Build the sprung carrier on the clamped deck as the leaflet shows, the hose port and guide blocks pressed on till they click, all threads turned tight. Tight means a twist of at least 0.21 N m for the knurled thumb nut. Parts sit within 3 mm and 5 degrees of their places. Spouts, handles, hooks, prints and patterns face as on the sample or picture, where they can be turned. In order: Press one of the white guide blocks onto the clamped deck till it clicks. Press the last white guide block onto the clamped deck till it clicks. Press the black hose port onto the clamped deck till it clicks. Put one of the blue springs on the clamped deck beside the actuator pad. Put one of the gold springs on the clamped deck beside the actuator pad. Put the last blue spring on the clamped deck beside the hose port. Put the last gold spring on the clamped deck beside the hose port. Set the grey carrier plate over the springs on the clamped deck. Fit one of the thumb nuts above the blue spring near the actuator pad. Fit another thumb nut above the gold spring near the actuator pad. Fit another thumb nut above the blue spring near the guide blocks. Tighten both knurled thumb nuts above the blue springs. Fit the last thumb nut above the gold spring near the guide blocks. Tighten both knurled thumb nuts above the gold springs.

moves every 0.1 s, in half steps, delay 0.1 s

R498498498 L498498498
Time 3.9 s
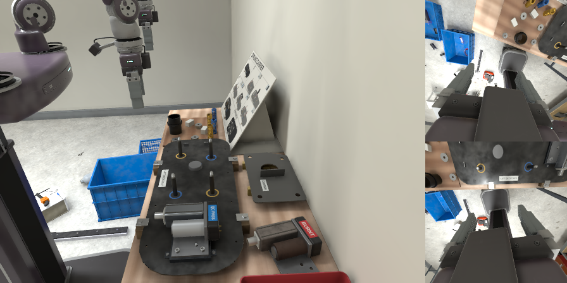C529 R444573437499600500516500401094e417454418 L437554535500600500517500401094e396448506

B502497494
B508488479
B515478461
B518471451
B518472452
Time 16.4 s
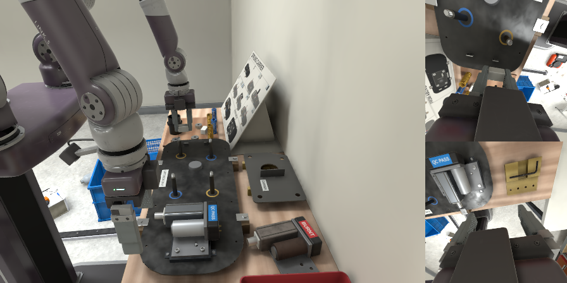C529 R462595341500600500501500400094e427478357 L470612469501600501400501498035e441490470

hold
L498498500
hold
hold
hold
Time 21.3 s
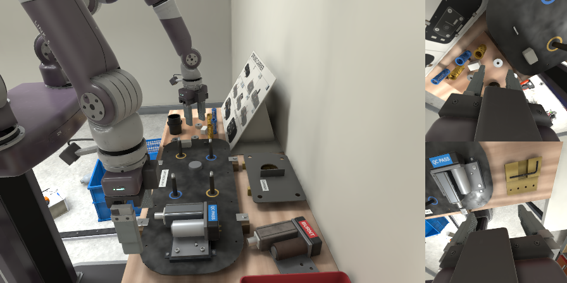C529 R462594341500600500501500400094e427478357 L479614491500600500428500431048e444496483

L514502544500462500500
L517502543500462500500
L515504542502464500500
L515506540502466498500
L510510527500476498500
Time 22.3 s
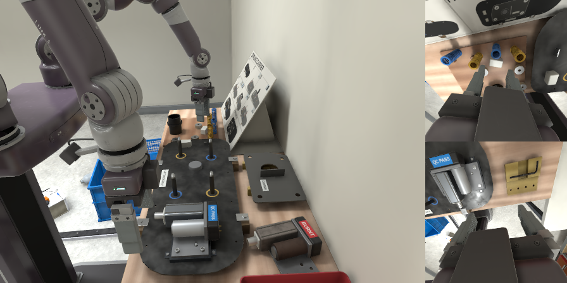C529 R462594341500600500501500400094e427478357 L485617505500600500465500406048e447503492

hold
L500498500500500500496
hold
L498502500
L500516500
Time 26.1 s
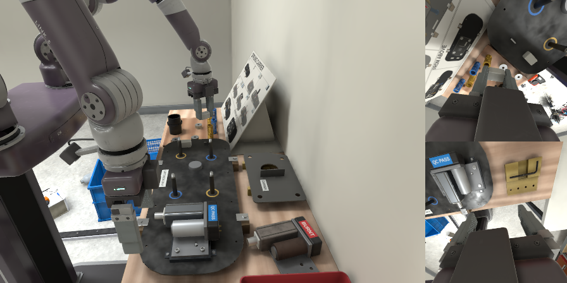C529 R462594341500600500501500400094e427478357 L487608487500600501414500448035e445495479

L501500451500538500500
L501504451500538500500
L502512453498538500500
L503518460498536500500
L500520475498526500500
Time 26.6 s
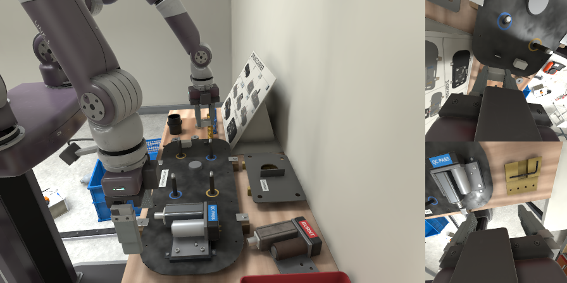C529 R462594341500600500501500400094e427478357 L488609472500600500401500486035e446496471

L498520491500514500500
L498510500500506498500
L498502502
hold
hold
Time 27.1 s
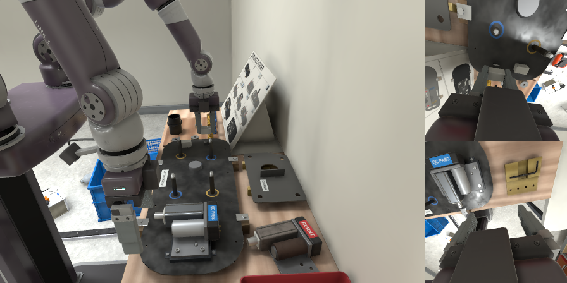C529 R462594341500600500501500400094e427478357 L489613468500600500400500500035e448499469

hold
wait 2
L499518504500498500500
L499538506
L499542504
L498538502
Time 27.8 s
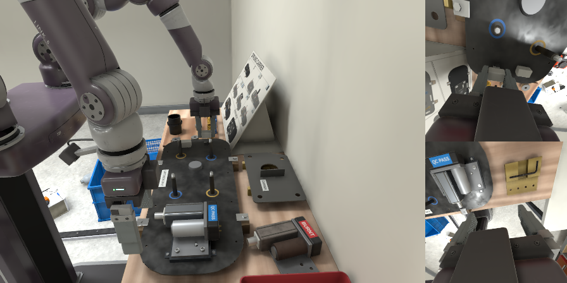C529 R462594341500600500501500400094e427478357 L489619469500600500400500499035e450502469

L498530500
L498522500
L500516502500500500500
hold
hold
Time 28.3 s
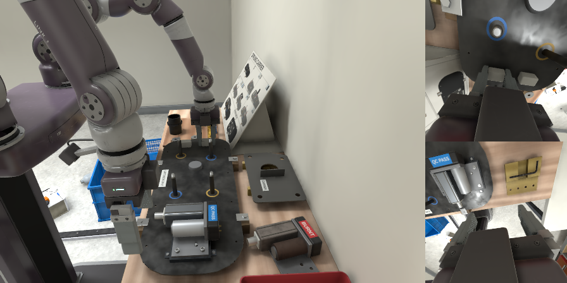C529 R462595341500600500501500400094e427478357 L489626469499600500400499499035e453508469

hold
L500504502
L500510502
L500514502
L500518502
hold
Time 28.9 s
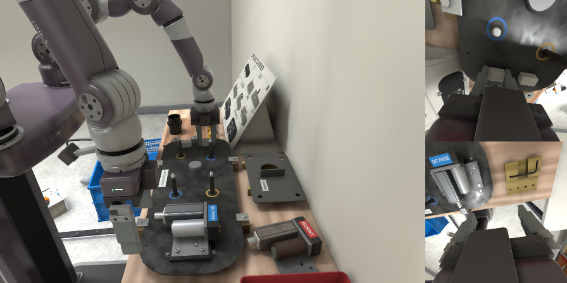C529 R462594341500600500501500400094e427478357 L489626469500600500400500499035e453509469

L500518502
hold
hold
L500510502
L500504502
L500500502
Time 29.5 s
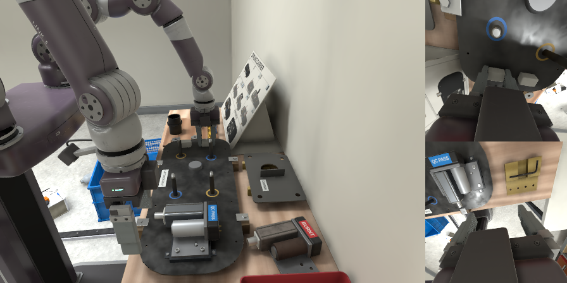C529 R462595341500600500501500400094e427478357 L489626469500600500400500499035e453509469

L500498502
hold
hold
L498498502
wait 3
L498498502500500500513
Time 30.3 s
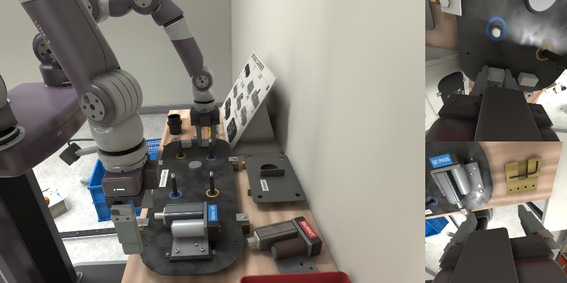C529 R462594341500600500501500400094e427478357 L489626469500600500400500499035e453508469

hold
hold
hold
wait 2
L498480500498494500514
L498460502498488500500
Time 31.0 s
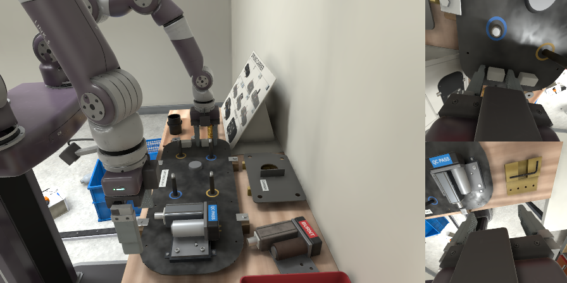C529 R462594341500600500501500400094e427478357 L488626469500600500400500499048e453508469

L495452505500476500500
L491452510500466500500
L483454519500462500500
L477460528500460500500
L474468533500460502500
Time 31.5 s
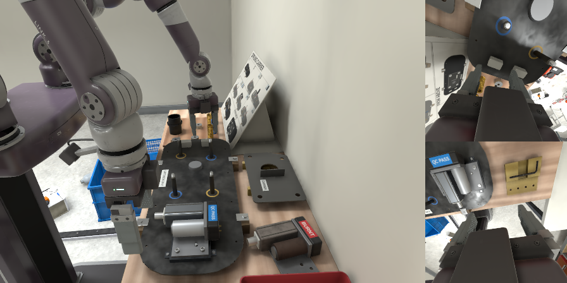C529 R462595341500600500501500400094e427478357 L487615470501600500402500479062e447498471

L471474536500462502500
L469480538500462500500
L466486539500462500500
L466490541502462502500
L466492541502460502500
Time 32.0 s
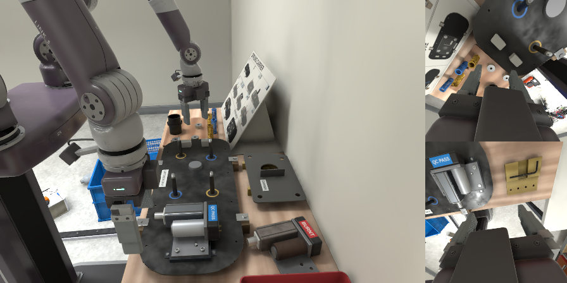C529 R462594341500600500501500400094e427478357 L479608481501600499419500442062e441491477

L466496541500462500500
L466498541500462500500
L466498541500462500500
L466500539502462500500
L466500539502460500500
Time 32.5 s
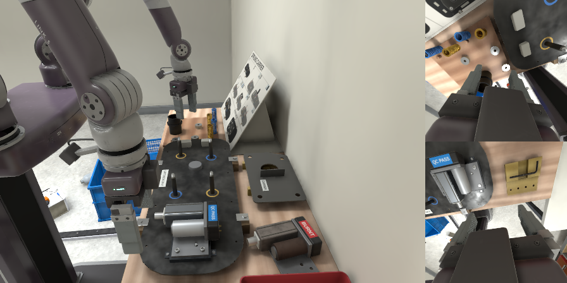C529 R462594341500600500501500400094e427478357 L470607492501600499446500416062e437488484

L466500541500462500500
L464500541500462500500
L466502541500462500500
L468504540500462500500
L469508536502464502500
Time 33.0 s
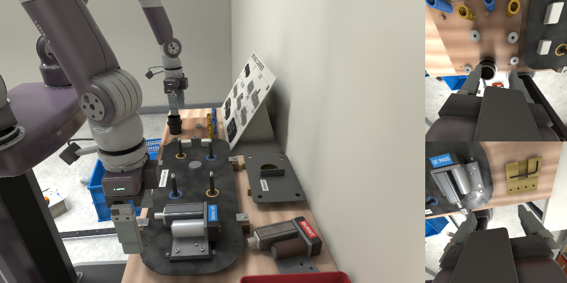C529 R462594341500600500501500400094e427478357 L461607503501600500480500402062e433487492

L476512525502472502500
L487514513500484500500
L495508505
hold
L498498500
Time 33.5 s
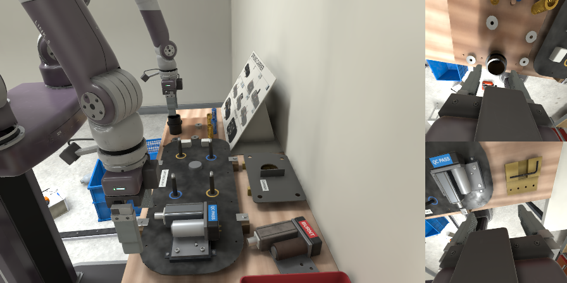C529 R462594341500600500501500400094e427478357 L457610509500600499501499400062e432489496

hold
hold
L498514500502500500500
L498530500
L498534500
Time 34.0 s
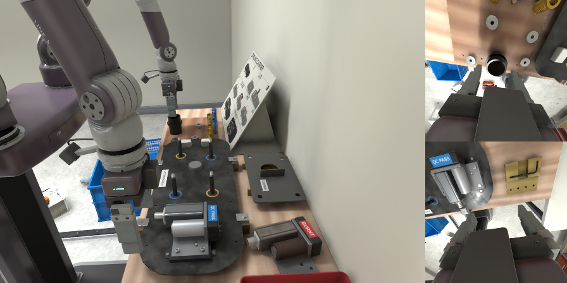C529 R462594341500600500501500400094e427478357 L456613509500600500501500400062e432490496

L498530500
L498528500
L498524500
L498514500
hold
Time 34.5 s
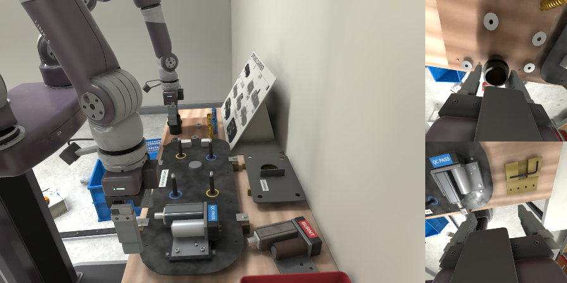C529 R462594341500600500501500400094e427478357 L456621509500600500501500400062e437496498

hold
hold
L498498502500500500460
L498498502500500500460
L500498500500500500460
L498498500500500500490
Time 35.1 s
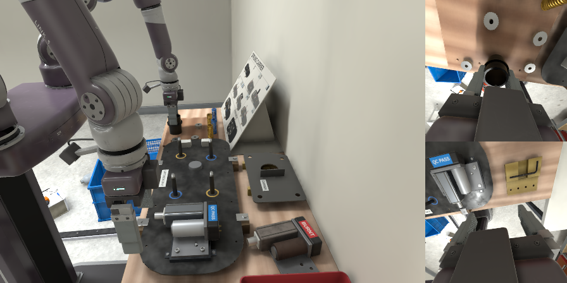C529 R462594341500600500501500400094e427478357 L456621509500600500501500400049e437497499

L498498500500500500490
L498498500500500500490
hold
hold
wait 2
L498478500
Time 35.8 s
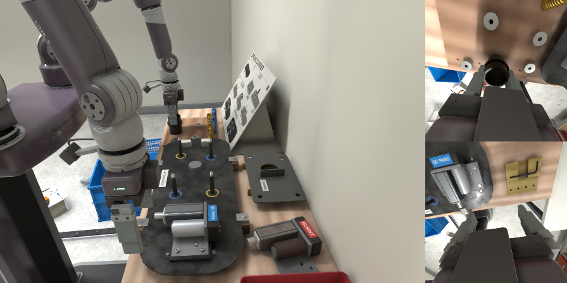C529 R462594341500600500501500400094e427478357 L456621509500600500501500400048e437497499

L498456498
L502432492
L504414482
L508408465
L514414446
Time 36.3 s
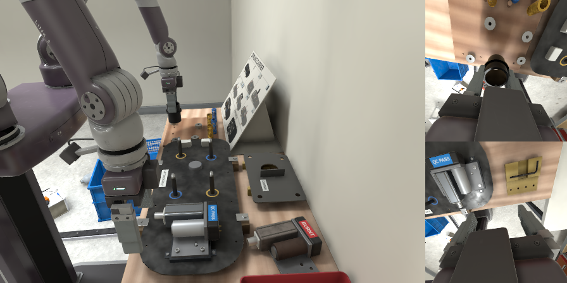C529 R462594341500600500501500400094e427478357 L457605506500600501501501400048e431486494

L523436425
L527458408
L531480400
L530494396
L530498396496500499500
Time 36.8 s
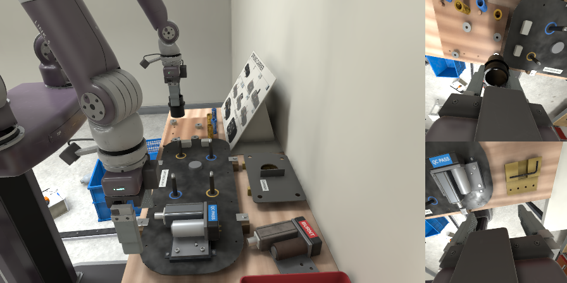C529 R462595341500600500501500400094e427478357 L465593484500600502501502400048e426477479

L530500396
L532500397
L532500397
L530504396
L530510398
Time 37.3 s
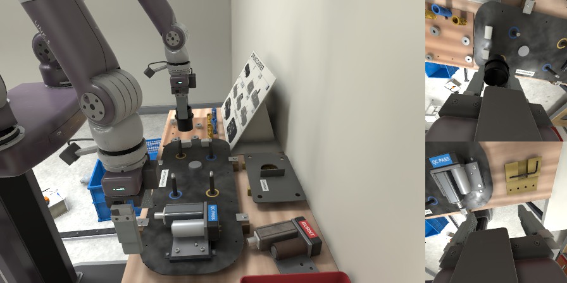C529 R462594341500600500501500400094e427478357 L473593459500600501501501400048e430480464

L527526408
L522542423
L516550448
L508550473
L500540490
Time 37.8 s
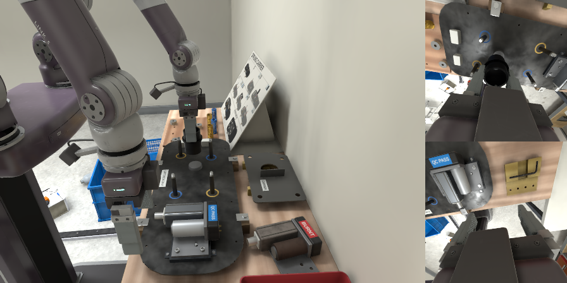C529 R462595341500600500501500400094e427478357 L480602436500600501501501400048e438489451

L498526498
hold
L498502502
hold
hold
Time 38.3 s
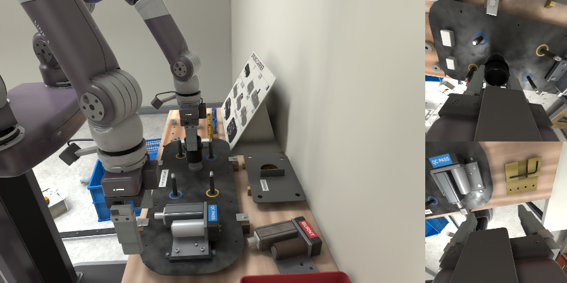C529 R462595341500600500501500400094e427478357 L480607435500600500501500400048e440494449

hold
hold
hold
hold
hold
L500498502
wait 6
L498516502
L498532502
L498534502
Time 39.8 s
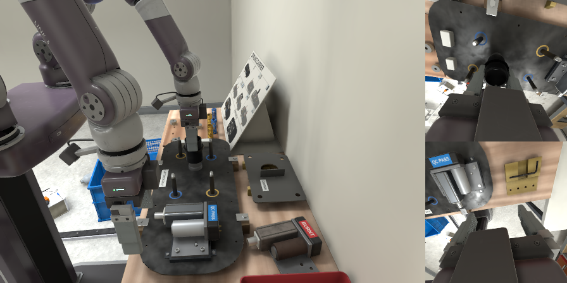C529 R462594341500600500501500400094e427478357 L480609435500600500501500400048e441495449

L500524500
L498512502
L498502502
hold
hold
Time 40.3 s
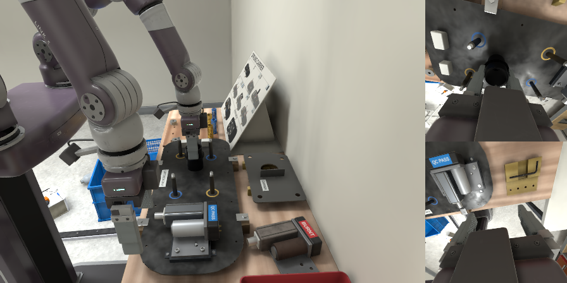C529 R462595341500600500501500400094e427478357 L480615435500600500501500400048e443499448

L498506502
L498512502
L498518502
L498522502
hold
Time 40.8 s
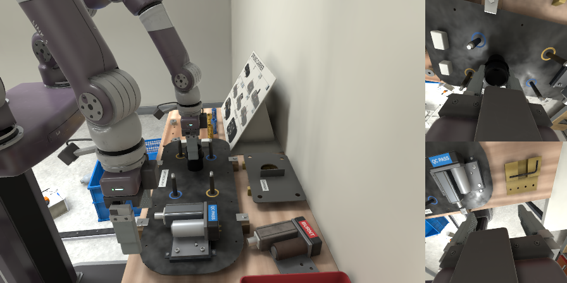C529 R461594341500600500501500400094e427478357 L480615435500600500501500400048e444499448

hold
L497512503
L497504503
L497500503
L497498503
hold
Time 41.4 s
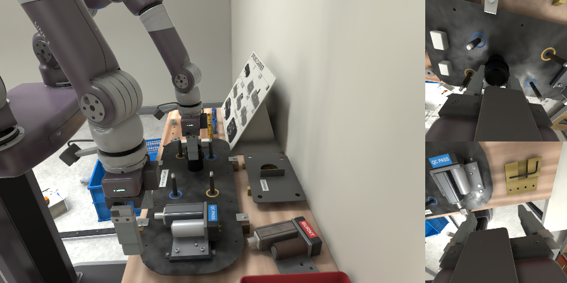C529 R462595341500600500501500400094e427478357 L480615435500600500501500400048e443499448

hold
hold
L498498502500500500514
hold
hold
hold
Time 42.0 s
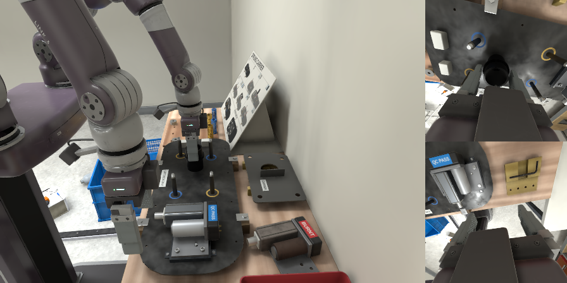C529 R462594341500600500501500400094e427478357 L480615435500600500501500400062e443499448

L498498502
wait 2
L498478502
L498456508
L505452534
L510462566
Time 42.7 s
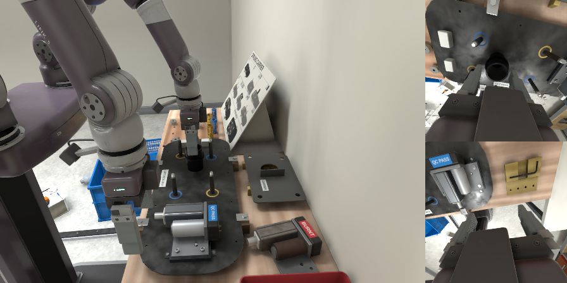C529 R462595341500600500501500400094e427478357 L480610436500600500501500400062e441496449

L514478591
L517492606
L517500613
L517500615500500500500
L517498615
